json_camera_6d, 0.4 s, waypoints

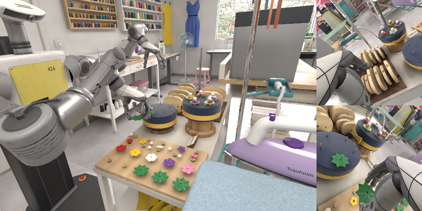R -86 46 721, 4 92 38, 100 -5 1, 47, tips 13 18 134, 26 80 135, 7 82 135, -11 47 60. L -31 -238 1049, 5 92 39, -93 -10 36, 104, tips 9 10 133, 25 -112 135, 6 -113 135, -11 -113 131. Base. Camera 452, -5 -92 -38
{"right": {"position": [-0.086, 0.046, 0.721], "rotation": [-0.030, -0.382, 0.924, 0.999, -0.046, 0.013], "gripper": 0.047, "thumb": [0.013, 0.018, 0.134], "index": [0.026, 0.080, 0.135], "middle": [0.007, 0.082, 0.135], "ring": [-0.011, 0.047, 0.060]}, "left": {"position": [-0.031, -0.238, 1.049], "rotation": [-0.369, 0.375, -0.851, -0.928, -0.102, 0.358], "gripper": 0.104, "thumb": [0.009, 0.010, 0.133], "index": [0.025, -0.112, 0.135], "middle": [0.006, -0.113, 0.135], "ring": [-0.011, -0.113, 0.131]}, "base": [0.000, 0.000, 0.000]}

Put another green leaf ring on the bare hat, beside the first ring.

{"right": {"position": [-0.063, -0.009, 0.802], "rotation": [0.075, -0.389, 0.918, 0.996, -0.013, -0.087], "gripper": 0.032, "thumb": [0.014, 0.032, 0.132], "index": [0.025, 0.074, 0.134], "middle": [0.007, 0.075, 0.133], "ring": [-0.011, 0.047, 0.060]}, "left": {"position": [-0.031, -0.237, 1.049], "rotation": [-0.369, 0.374, -0.851, -0.928, -0.100, 0.359], "gripper": 0.104, "thumb": [0.009, 0.010, 0.133], "index": [0.025, -0.112, 0.135], "middle": [0.006, -0.113, 0.135], "ring": [-0.011, -0.113, 0.131]}, "base": [0.000, 0.000, 0.000]}
